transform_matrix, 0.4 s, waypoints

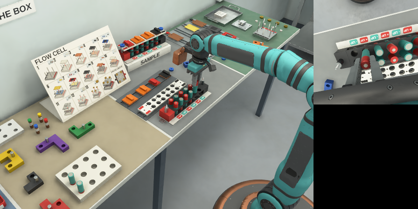R 608 85 111, 0 0 -100, -30 95 0, 20. Camera -273 859 1030, 62 -39 -68, -51 -86 3
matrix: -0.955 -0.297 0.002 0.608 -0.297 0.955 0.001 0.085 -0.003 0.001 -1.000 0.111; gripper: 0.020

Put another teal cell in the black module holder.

matrix: -0.955 -0.297 0.002 0.607 -0.297 0.955 0.001 0.084 -0.002 0.000 -1.000 0.102; gripper: 0.012
